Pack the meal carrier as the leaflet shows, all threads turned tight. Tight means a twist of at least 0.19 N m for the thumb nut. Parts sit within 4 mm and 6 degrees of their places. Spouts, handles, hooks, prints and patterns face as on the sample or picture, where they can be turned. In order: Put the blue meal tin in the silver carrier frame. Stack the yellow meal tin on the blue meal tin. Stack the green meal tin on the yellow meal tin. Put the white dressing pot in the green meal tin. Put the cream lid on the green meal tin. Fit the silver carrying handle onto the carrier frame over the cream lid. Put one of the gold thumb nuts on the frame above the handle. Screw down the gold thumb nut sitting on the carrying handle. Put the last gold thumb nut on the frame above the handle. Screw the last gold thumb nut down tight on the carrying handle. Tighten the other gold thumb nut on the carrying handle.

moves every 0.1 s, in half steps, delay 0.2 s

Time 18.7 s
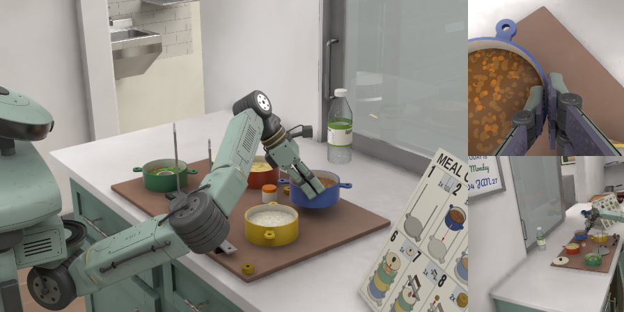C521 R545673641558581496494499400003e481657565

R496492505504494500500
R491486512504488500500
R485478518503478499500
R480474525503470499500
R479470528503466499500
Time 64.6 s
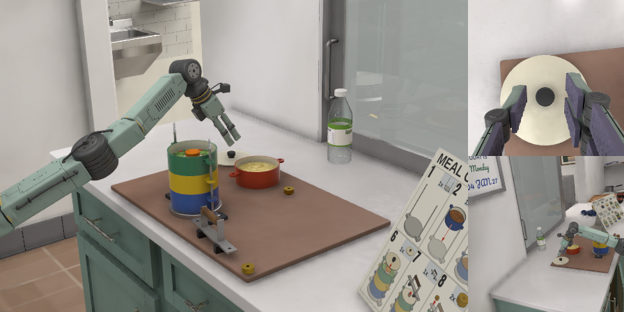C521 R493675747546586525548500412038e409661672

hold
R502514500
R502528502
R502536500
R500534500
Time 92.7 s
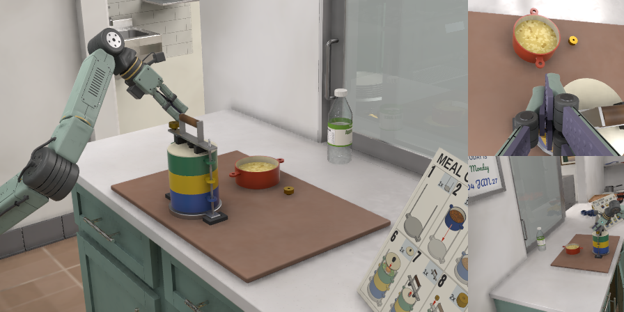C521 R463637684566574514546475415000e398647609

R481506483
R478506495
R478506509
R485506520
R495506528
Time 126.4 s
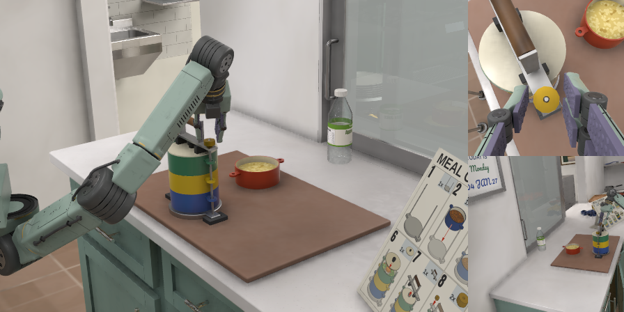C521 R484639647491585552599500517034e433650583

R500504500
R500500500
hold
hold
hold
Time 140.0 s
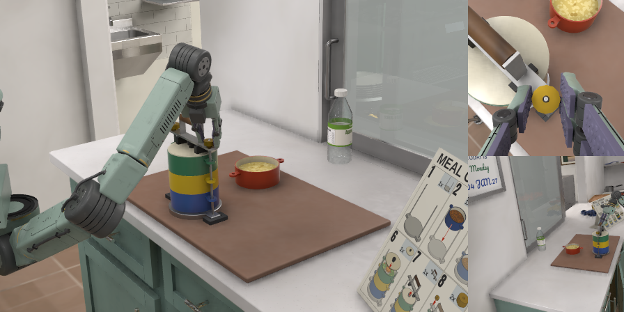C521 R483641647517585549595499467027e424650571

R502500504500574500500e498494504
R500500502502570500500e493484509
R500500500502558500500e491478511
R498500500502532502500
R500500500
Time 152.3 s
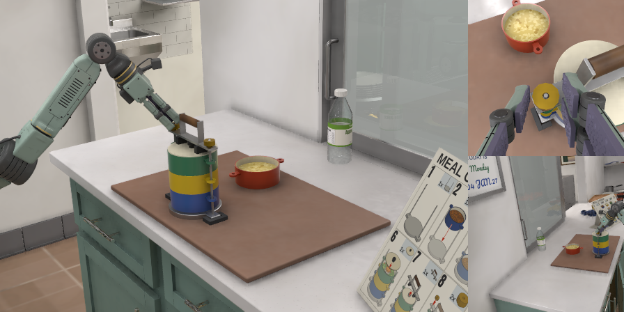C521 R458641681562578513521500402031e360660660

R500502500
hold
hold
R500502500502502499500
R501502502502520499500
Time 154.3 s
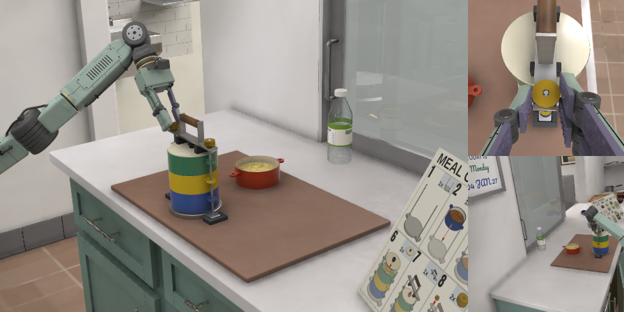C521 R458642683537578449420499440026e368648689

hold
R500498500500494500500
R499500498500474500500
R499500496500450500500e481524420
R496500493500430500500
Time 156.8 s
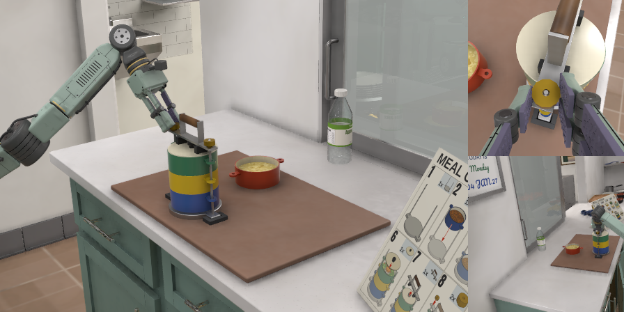C521 R458642683544578456430499429026e367650683

hold
hold
R500500500500500500510
R500500500500500500506
hold
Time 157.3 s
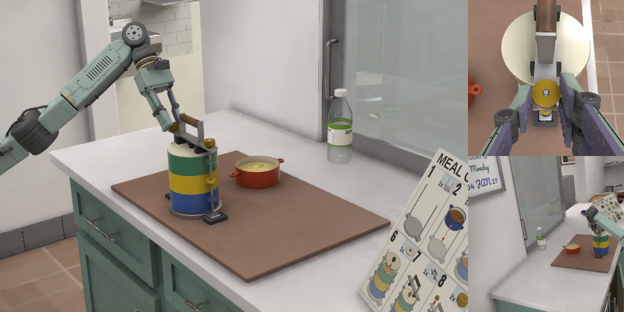C521 R458642683537578450420500440026e368649689

hold
hold
hold
hold
hold
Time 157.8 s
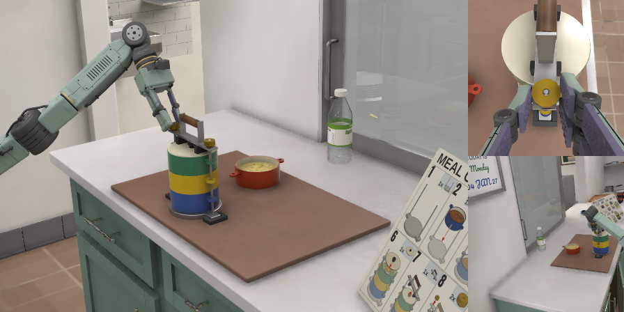C521 R458642683537578449420500440032e368649688

R500500500500496500500
R499500498500474500500
R499500496500450500500
R496500493502430499500
R494500493502420499500
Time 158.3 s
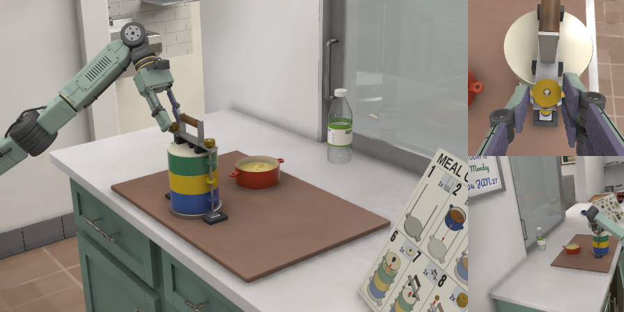C521 R458642683544578455429500430032e366650679

R496500493500424500500e478540425
R498500494500436500500
R499500498500462500500
R500500500500488500468
hold
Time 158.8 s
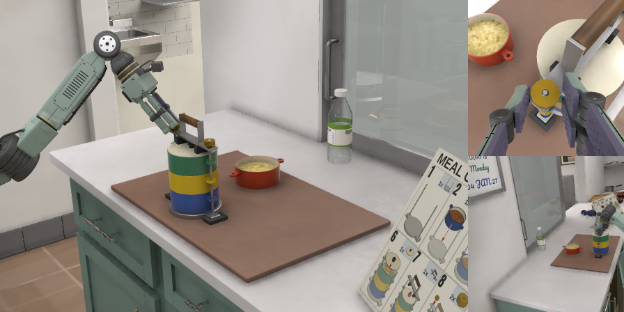C521 R458642681562578490484500401032e360658662

hold
hold
hold
hold
R500500500502502499500
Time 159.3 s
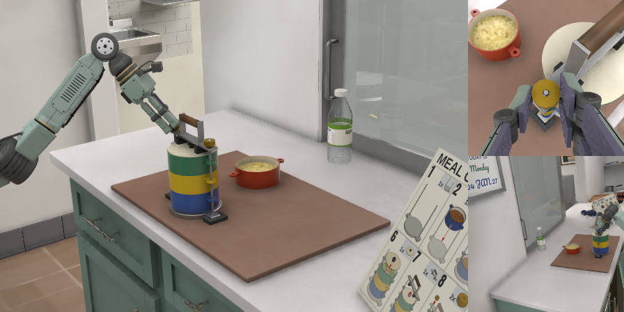C521 R457642682562578491486500401026e360658662

R501500502502518499500
R501500504502536499500
R501500504500550500500
R502500506500556500500
R503500505502560499500
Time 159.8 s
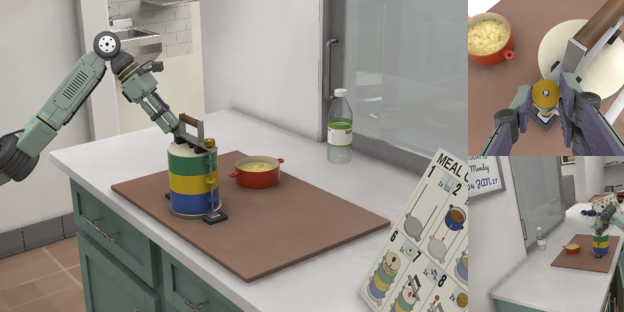C521 R458642682559578479468500405026e362655667

R503500503502560499500
R503500503501552498500
R503500503501544498500
R502500501501526498500
hold
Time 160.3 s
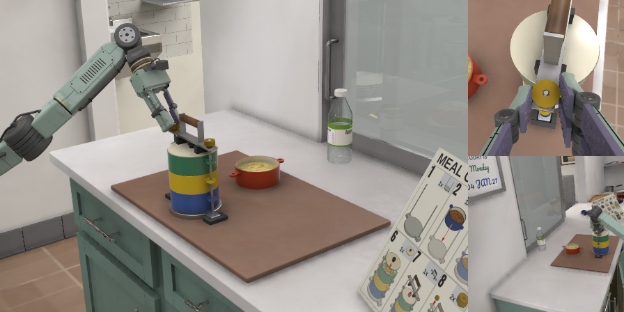C521 R458642683541578452425499434025e367649686

R500500500
hold
R500500500502500499510
R500500500502500499506
hold
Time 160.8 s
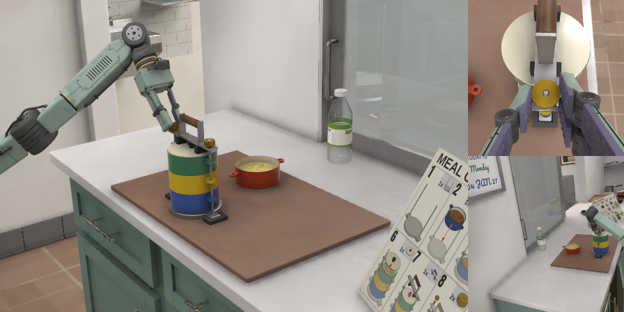C521 R458642683538578450420500440025e368648688

hold
R500500500500496500500
R499500498500476500500
R497500497500450500500e480522418
R496500493500430500500
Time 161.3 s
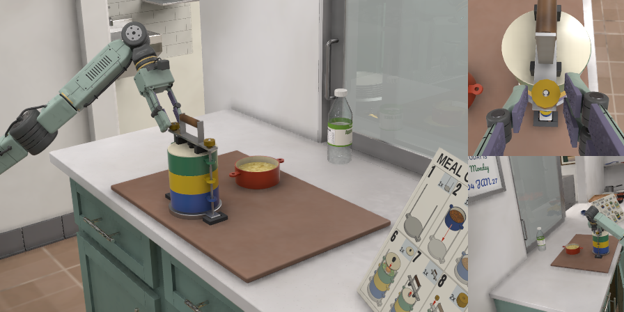C521 R459642683539578451422500437035e367649684

R496500493500420500500
R497500495500426500500
R497500495502438499500
R499500496502464499500
R499500498500488500469
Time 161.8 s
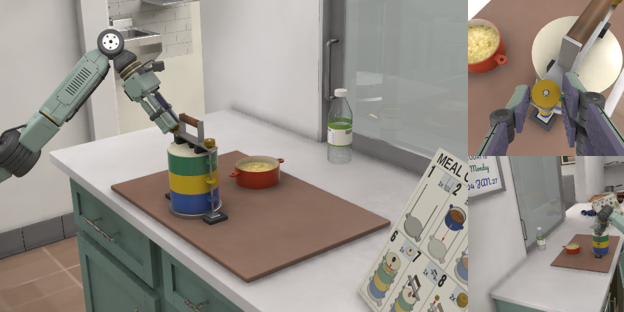C521 R458642682561578484475500403031e360657663

hold
hold
hold
hold
hold
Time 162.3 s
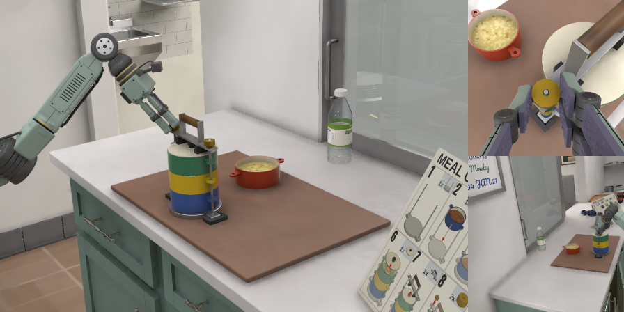C521 R457642682563577491486500401026e360658662

R500500500500504500500
R501500502502522499500
R501500504502542499500
R503500503502550499500
R503500503502548499500e518482545
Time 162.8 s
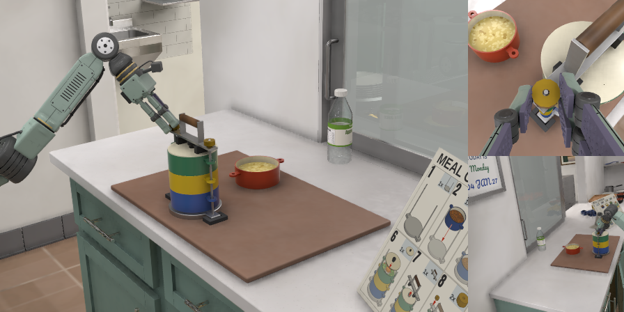C521 R457642682561577484475500403025e360656665

R501500502502532499500
hold
R500500500
hold
R500500500500504500500
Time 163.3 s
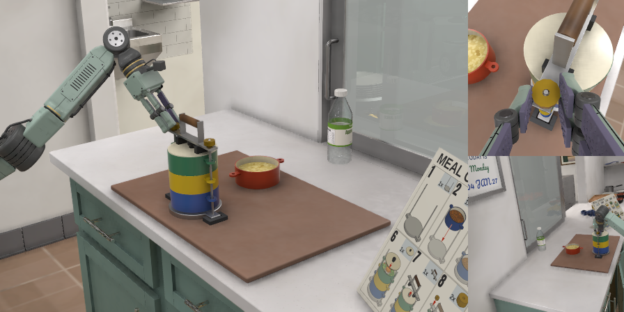C521 R458642682554578468450500414025e363653671

R502500501500522500500
R503500503502542499500
R505500503500552500500
R505500503500550500500
R502500501501532498500
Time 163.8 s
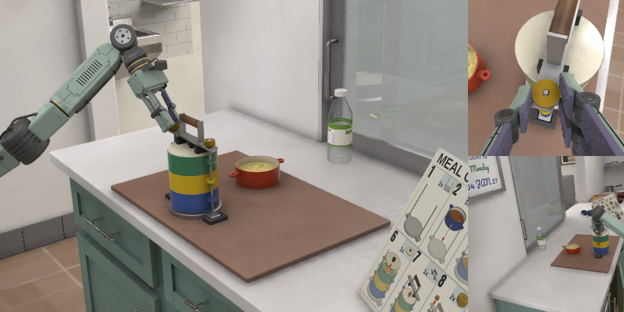C521 R458642683544578455429500429025e366650681

hold
hold
R500500500499500498510
R500500500500502500506
hold
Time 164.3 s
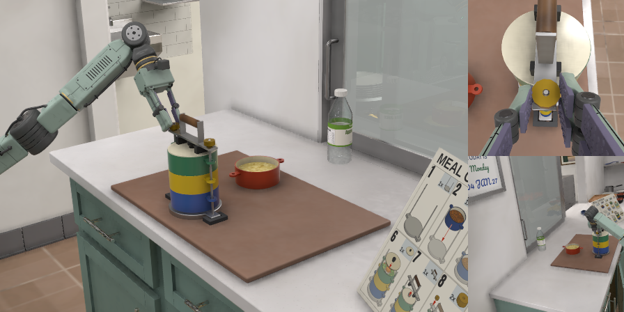C521 R458642683538578450420500440025e368648688

hold
R500500500501494498500
R499500498499474498500
R498500494500450500500
R496500493501432502500e474530408
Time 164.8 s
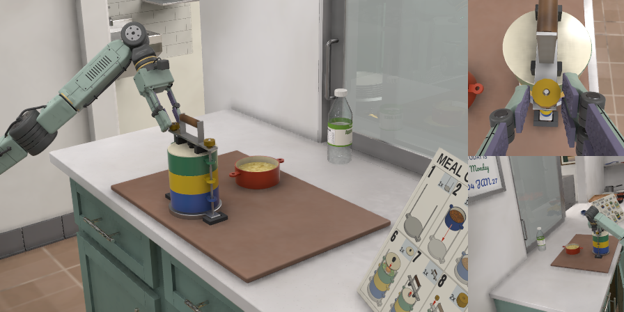C521 R458642683542577453425500434031e366649683

R494500493500422500500
R497500495502426499500
R498500494502438499500
R499500498500462500500
R500500500500488500469
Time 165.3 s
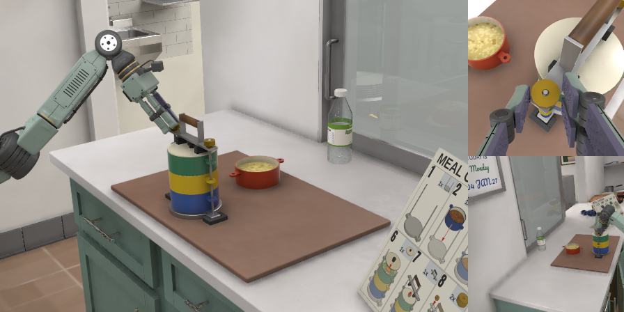C521 R457642682562577488480500402031e360657663

R501500502
hold
hold
hold
hold
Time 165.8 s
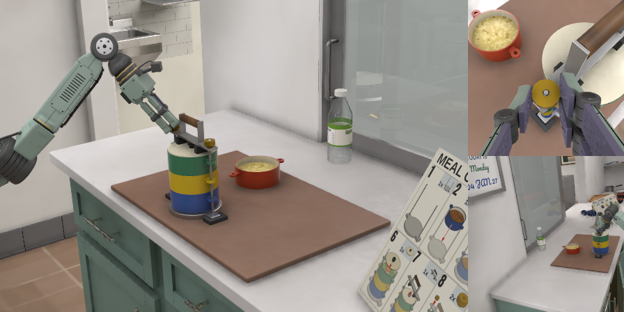C521 R457642682563577491486500401026e360658662

R500502500501504502500
R501502502501522502500
R501502504500542500500
R503502503500550500500
R503500503502548499500
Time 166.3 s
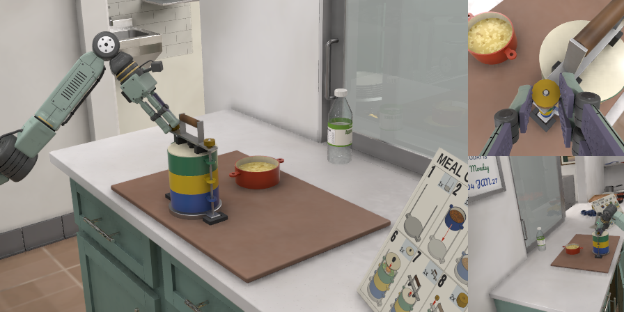C521 R457642682561577481471500404025e360656665

R501500502502530499500
R500500500502512499500
R500500500
hold
R500500500502506499500
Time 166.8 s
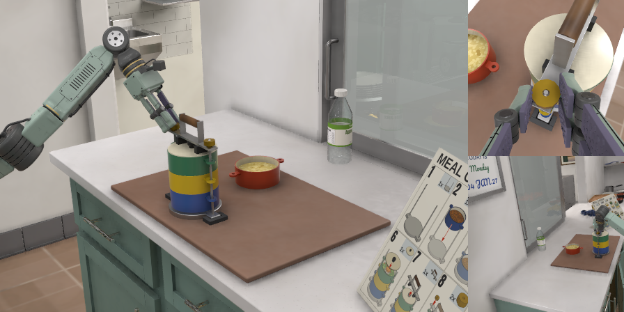C521 R458642682555577468450500413025e362652671

R502502501502524499500
R503502503502544499500
R505502503502552499500
R505502503502548499500
R502502501502532499500
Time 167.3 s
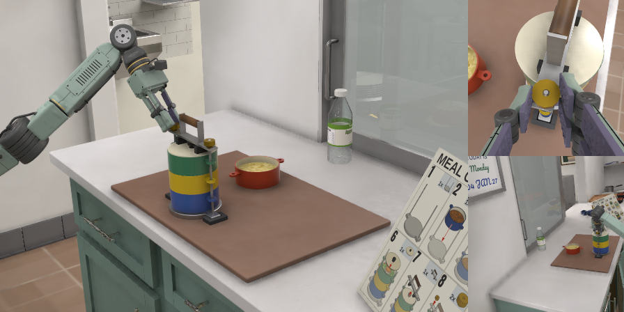C521 R458642683545578455429500429025e365649681

hold
hold
R500502500502504499510
R500502500502504499506
hold
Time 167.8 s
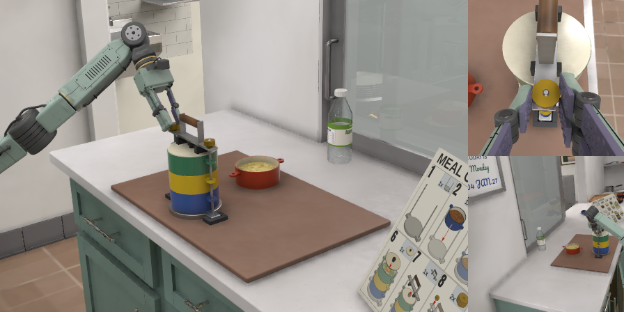C521 R458642683538578450421500439027e367648688

hold
R500496500
R500482500
R500464500500498500533
R493450498499492498500e496482530
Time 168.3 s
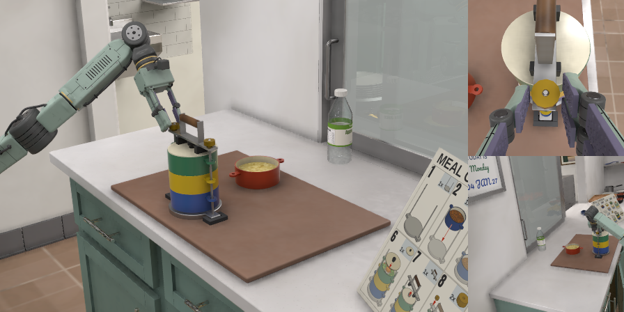C521 R458641683538578450420500440032e367647690

R481444492499486498500e494488510
R462448481498476501500e484496457
R445456471498468501500
R431468465500464500500e455504384
R426484464500464500500e445508384
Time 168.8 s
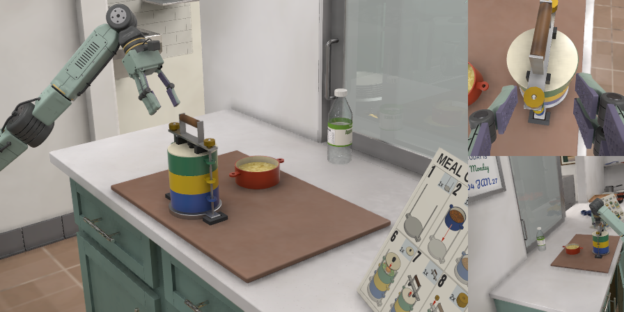C521 R451627680546578457432500427064e363644684

R429500467501466502500e443516395
R434512470501470502500e451524409
R451514478501478502500e464524435
R470512487501486502500e478516462
R486508495501492502500
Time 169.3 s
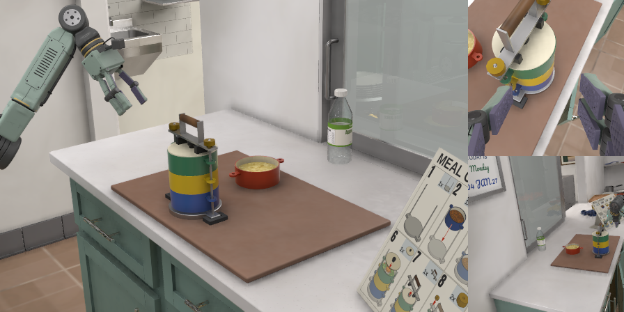C521 R433626671557577472455500411065e350649658

hold
hold
hold
hold
hold
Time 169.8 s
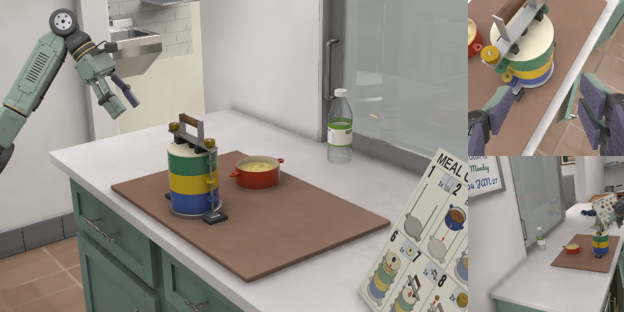C521 R431627671558577474459500409065e349650656

hold
hold
hold
hold
hold
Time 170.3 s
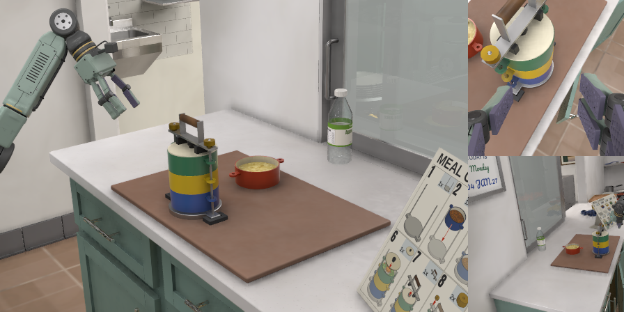C521 R431627671558577474459500409065e349650656

done
